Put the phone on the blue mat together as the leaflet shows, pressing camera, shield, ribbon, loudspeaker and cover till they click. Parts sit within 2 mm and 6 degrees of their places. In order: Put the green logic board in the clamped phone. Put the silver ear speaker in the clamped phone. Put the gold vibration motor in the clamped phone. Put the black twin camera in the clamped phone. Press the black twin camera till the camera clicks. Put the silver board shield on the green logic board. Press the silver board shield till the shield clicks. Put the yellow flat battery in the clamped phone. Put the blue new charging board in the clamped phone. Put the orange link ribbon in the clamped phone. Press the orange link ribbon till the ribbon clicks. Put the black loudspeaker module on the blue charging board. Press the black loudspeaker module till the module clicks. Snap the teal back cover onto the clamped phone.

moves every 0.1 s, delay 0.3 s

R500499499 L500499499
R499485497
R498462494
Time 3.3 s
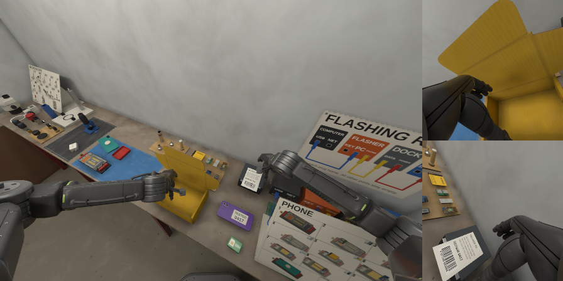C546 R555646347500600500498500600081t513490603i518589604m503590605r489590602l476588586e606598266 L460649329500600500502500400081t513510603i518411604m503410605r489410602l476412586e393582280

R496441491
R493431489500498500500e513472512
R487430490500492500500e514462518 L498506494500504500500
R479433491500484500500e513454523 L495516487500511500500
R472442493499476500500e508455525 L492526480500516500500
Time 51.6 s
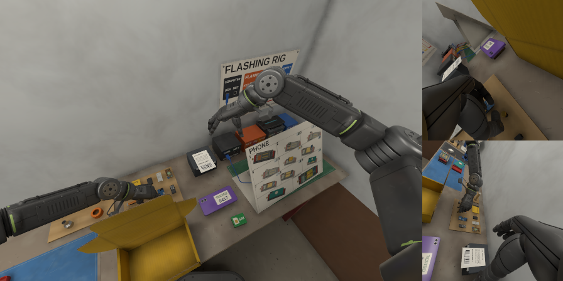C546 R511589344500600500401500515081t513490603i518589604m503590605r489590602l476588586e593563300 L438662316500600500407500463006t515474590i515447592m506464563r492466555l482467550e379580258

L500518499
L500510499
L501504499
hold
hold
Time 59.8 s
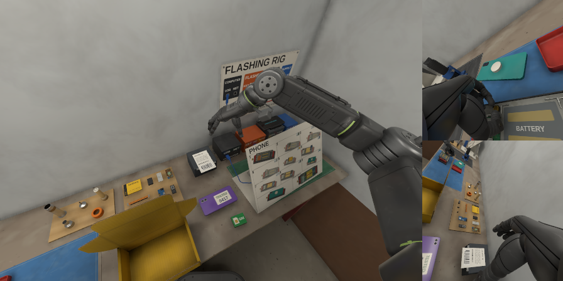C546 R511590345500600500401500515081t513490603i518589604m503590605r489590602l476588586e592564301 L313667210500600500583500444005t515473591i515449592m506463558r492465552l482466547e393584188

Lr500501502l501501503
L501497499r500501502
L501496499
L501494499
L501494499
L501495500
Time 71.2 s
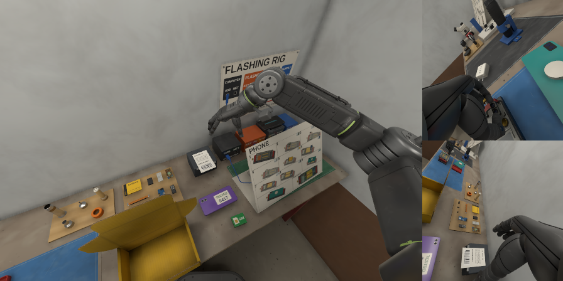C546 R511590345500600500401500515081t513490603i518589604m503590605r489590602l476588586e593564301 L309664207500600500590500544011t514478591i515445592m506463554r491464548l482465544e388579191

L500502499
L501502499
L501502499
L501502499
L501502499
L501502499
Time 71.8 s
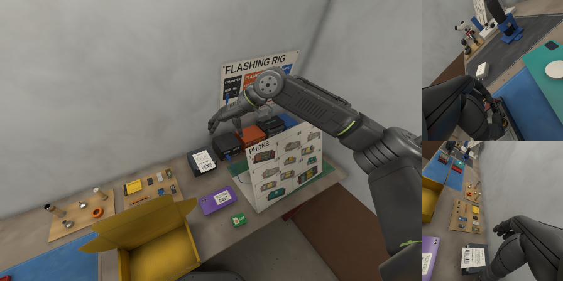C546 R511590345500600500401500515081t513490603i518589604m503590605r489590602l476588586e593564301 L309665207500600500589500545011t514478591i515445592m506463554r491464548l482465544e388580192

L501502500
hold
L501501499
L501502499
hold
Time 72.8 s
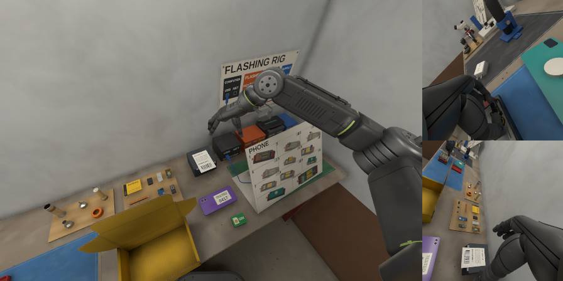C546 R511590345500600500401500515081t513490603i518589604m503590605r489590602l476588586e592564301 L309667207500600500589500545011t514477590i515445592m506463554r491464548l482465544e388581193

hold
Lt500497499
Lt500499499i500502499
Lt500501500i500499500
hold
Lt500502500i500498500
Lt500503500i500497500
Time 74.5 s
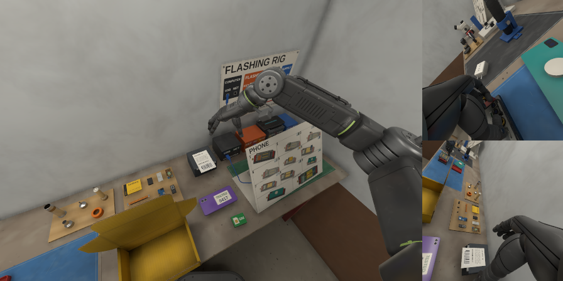C546 R511590345500600500401500515081t513490603i518589604m503590605r489590602l476588586e592564301 L309666207500600500589500545015t514480590i515441592m506463560r491465553l481466547e388581193

hold
Lm500500501r500501501l500500501
hold
hold
Lt500496500i500504500l501501501
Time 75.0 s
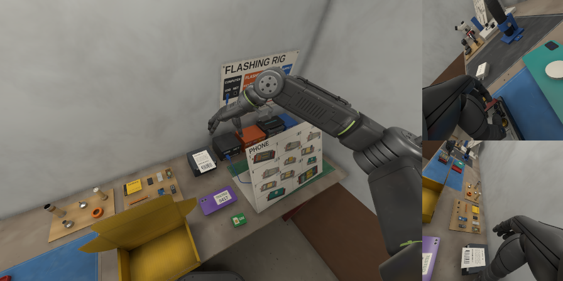C546 R511590345500600500401500515081t513490603i518589604m503590605r489590602l476588586e592564301 L309665207500600500589500545015t514480590i514441591m506463562r491466555l482467549e388579192

L501500499501499501500t500495500
Li500505500
Li500505500
Li500505500
Lt500499500i500505500
L501500499t500498500i500505500
L501501499t500497500i500505500
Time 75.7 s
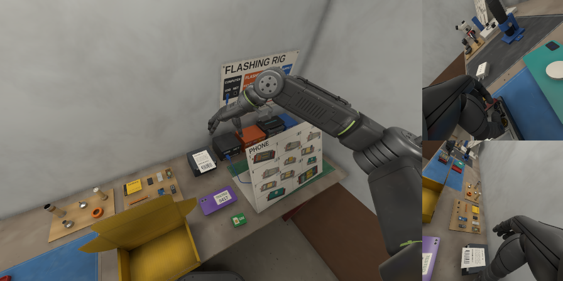C546 R511590345500600500401500515081t513490603i518589604m503590605r489590602l476588586e592564301 L309665207500600500589500546008t514475590i515447591m506463563r491466556l482467550e389580192

L501502499t500497500i500505500
L501503500t500496500i500505500
L501503500t500496500i500504500
L501503500t500496500
L501504499t500496500i500501500
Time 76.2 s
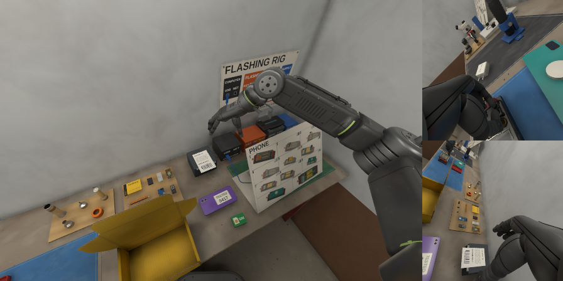C546 R511590345500600500401500515081t513490603i518589604m503590605r489590602l476588586e592564301 L309665207500600500589500546001t514472591i516454592m506463563r491466556l482467550e389580192

L501505499t500496500
L501506499t500496500e503509502
L501507499t500496500e504513502
L500508499t501494496i501507496m500500499r500500499l500500499e505513502
L499501499t503485490i503515489m500500497r500500498l500500498e500499500
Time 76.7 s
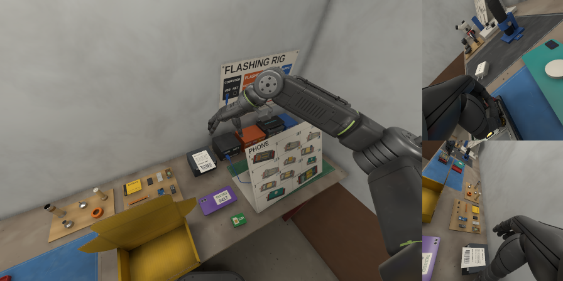C546 R511590345500600500401500515081t513490603i518589604m503590605r489590602l476588586e592564301 L309666207499600500589500546000t514467590i516457591m506463563r491466556l482467550e388581193

L500500499t505478483i505521482r500500497
Li503520483m500500497l501500498
Lt506478482i505520481m500500497r500500498l501499498
Lt506477482r500500498
Lm500500497r500500498l500500498
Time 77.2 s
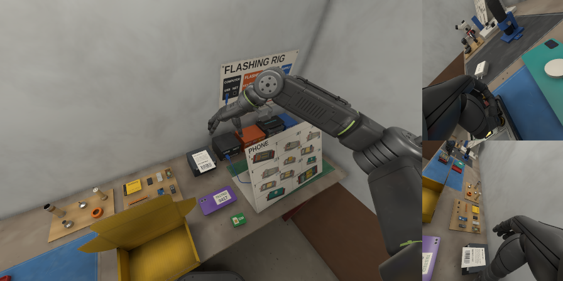C546 R511590345500600500401500515081t513490603i518589604m503590605r489590602l476588586e592564301 L309666208499600501589500546000t513465589i517459591m506463560r491466553l482467548e389582192

Lr500500498l500500498
L501498498t505480485i504518484m500500498r500500498
L501494498t504485489i503514488m500500498r500500498l500499498
L501488499t503490493i502509493m500500498r500499498
L501484500t502495496i501505496m500500498r500499498l500499498
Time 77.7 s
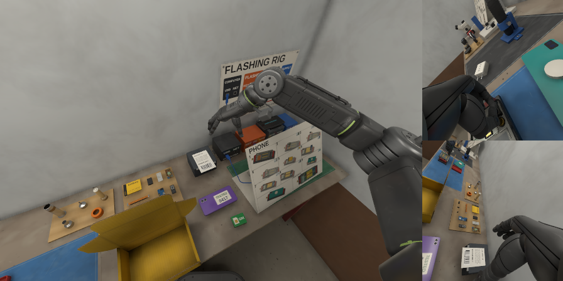C546 R511590344500600500401500515081t513490603i518589604m503590605r489590602l476588586e592564300 L309666208499600501589500546000t513465590i516459591m506463556r492467550l482467545e389582192

L501486500t502499499i501500499m500500498r500499498
Lt502500499i501499499m500499498l500499499
Lt501500499m500500501r500499500l500500501
Lm500500503r500499502l501500502
Li500501500m500501504l501501502
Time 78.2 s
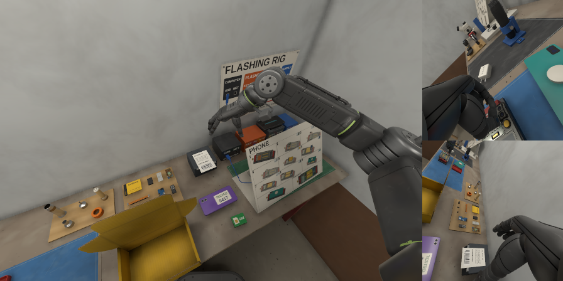C546 R511590345500600500401500515081t513490603i518589604m503590605r489590602l476588586e592564301 L309661207500600500589500546000t514466590i517457591m506463552r492465547l482465543e389579190

Lr500500502l501501502
L501497499t501500500
L501491499t500505501i499495501m500500503r500500502l500500501
L503482503500503500500t500512502i499487501m499500505r500500503l500501503
L507470512500508500500t499514502i498483501m499500505r500500503l500500503
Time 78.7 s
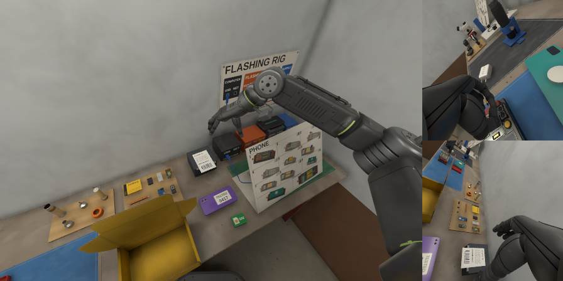C546 R511590345500600500401500515081t513490603i518589604m503590605r489590602l476588586e592564301 L309661207500600500589500546000t514467589i517457591m506463556r492465550l482466545e389578190

L515463525500515500500t500510501i498488500m500500504
L524464541500524500500t500504500i498495500m500500502r500500502l500500501
L530469555500531500500l500500501
L534474563500536500500t500500499
L536476567500538499500r500501501l500500501
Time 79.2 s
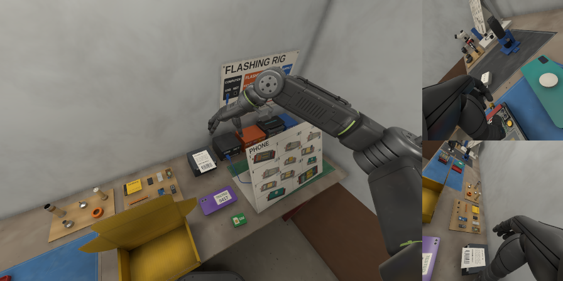C546 R512590345500600500401500515081t513490603i518589604m503590605r489590602l476588586e593564301 L312652212499600500593500537016t514480591i515441592m505464562r492465553l482466548e390573186

L537477567500539499500i500501500
L537477567501539499500
L537477566501539499500
L538477566501538499500e486480515
L540477566501538499500e485480517
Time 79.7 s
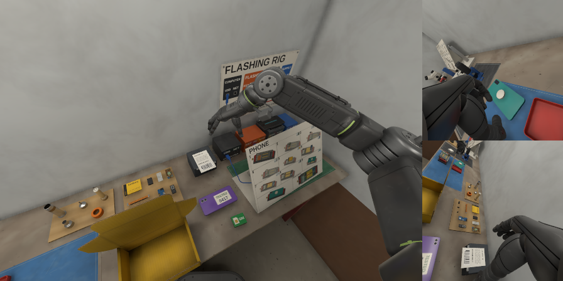C546 R511590345500600500401500515081t513490603i518589604m503590605r489590602l476588586e592564301 L325641239499600499599501486016t514480590i514441592m505464563r492466555l482467550e390562183

L543478564501537499500e484482520
L549478560501537499500
L554478556501535499500
L558479552501534500500
L561480550501533500500e487491524
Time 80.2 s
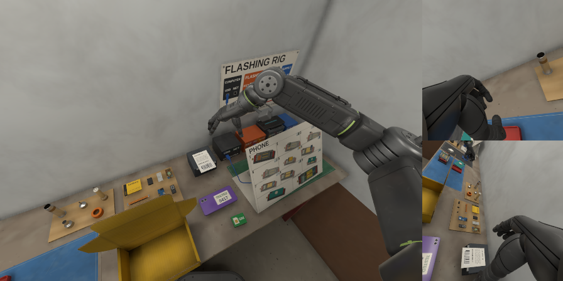C546 R511590344500600500401500515081t513490603i518589604m503590605r489590602l476588586e592564300 L343631269500600499574500433016t514480590i514441592m505464563r492466555l482467550e384552190

L562482549500532499500e486495526
L562486549500532499500
L562493550500533499500
L561502551501534499500
L560512552501535499500
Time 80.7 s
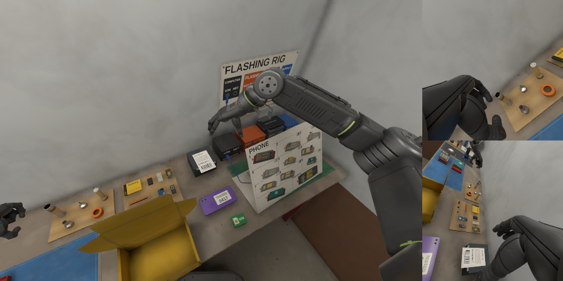C546 R511589344500600500401500515081t513490603i518589604m503590605r489590602l476588586e592564300 L368623290500600499535499406016t514480590i514441592m505464563r492466555l482467550e378548200

L558519552501535499500
L557524552501535500500
L556526551501535500500
L556527551501535500500
L556527551501535500500
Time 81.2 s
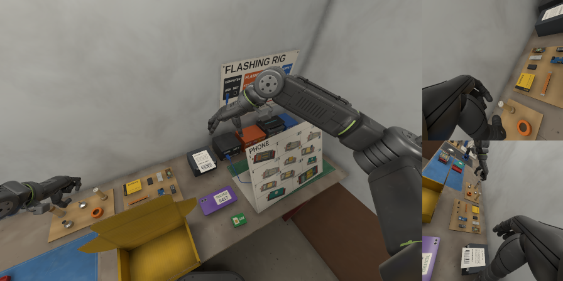C546 R511589344500600500401500515081t513490603i518589604m503590605r489590602l476588586e592564300 L389626309500600499491499400016t514480590i514441592m505464563r492466555l482467550e372550218

L556527551501534500500e515523579
L556527551501534500500
L555527552501534500500
L554529551501534500500
L553533549501533500500
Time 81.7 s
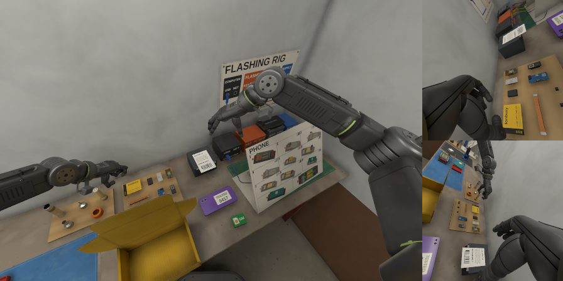C546 R511589344500600500401500515081t513490603i518589604m503590605r489590602l476588586e593564300 L412639331500600499444499417016t514480590i514441592m505464563r492466555l482467550e372560248

L547539542501528499500
L533546528501519499500
L518544514501510500500
L507530504
hold
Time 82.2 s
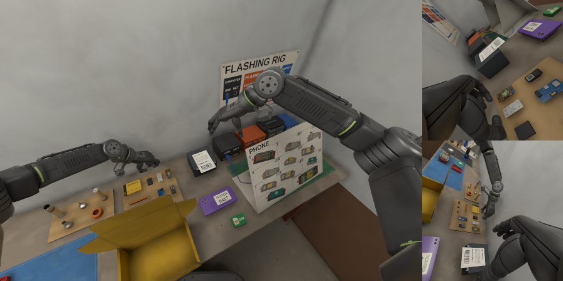C546 R511590344500600500401500515081t513490603i518589604m503590605r489590602l476588586e592564299 L434655352501600499412500453016t514480590i514441592m505464563r492466555l482467550e392577281

L500504499
hold
hold
L500510499501500500500
L499520499
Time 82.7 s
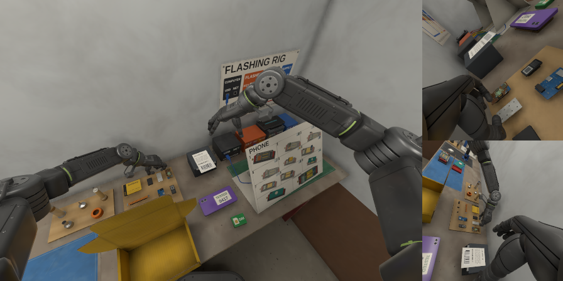C546 R511590344500600500401500515081t513490603i518589604m503590605r489590602l476588586e593564300 L436663353500600500410500456016t514480590i514441592m505464563r492466555l482467550e397582283

L499523499
L499518499
hold
hold
hold
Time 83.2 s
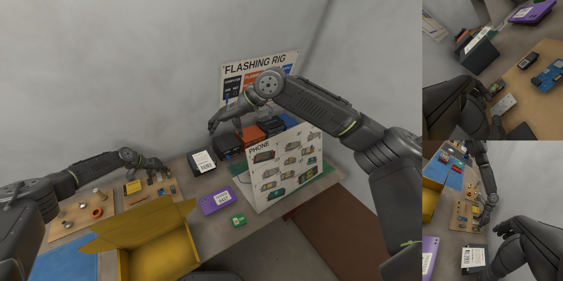C546 R511590344500600500401500515081t513490603i518589604m503590605r489590602l476588586e592564300 L436669353500600500410500456016t514480590i514441592m505464563r492466555l482467550e399586283

hold
Lt501495501i501505500
hold
Li500505500
Lt500500499i500503500
Li500503499m500500499
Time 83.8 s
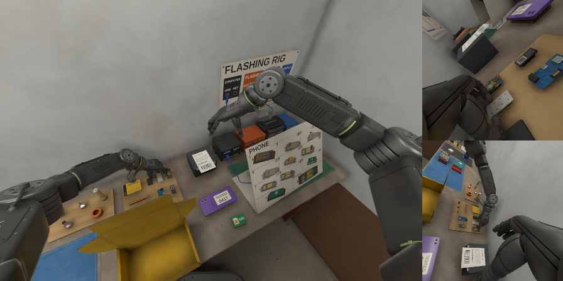C546 R511590344500600500401500515081t513490603i518589604m503590605r489590602l476588586e592564300 L435670353500600500410500456012t514478591i515444592m505464563r492466555l482467550e401588283

Lt500498498i501504497m500500497r500500498l500500498
hold
Lt500495499i500504499m500500497r500500497l501500498
Lt500496499m500500497l501499498
Lr500500498
Lm500500497r500500498l500500498
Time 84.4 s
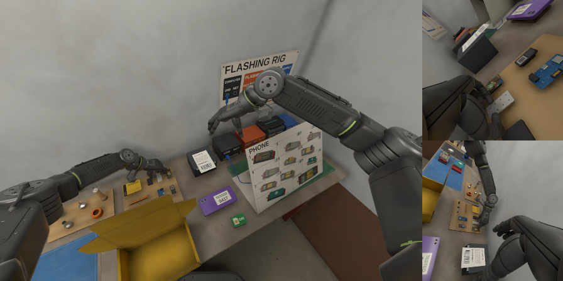C546 R511590344500600500401500515081t513490603i518589604m503590605r489590602l476588586e592564300 L435670353500600500410500456009t514477590i515447591m505463560r492466553l482467548e401588283

Li501505498r500500498l500500498
L501499499
L501494499t500497499m500499498r500499498l500499498
L500485499e494489501
L499467498500499500500e484477499
L494452494500497500500e474468494
